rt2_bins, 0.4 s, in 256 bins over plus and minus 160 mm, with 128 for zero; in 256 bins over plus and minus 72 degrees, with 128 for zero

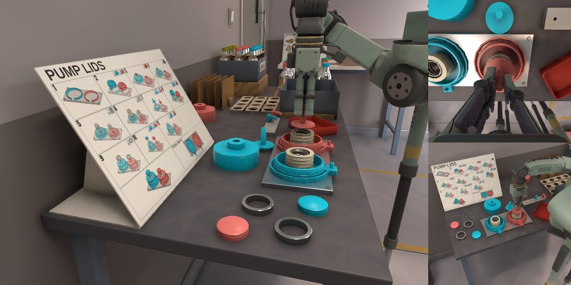R 512 35 120, 0 0 -100, -27 -96 0, 12. Base. Camera 712 797 315, 4 -94 -35, -100 -3 -2

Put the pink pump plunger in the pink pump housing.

0 128 128 115 128 128 128 237 128 128 128
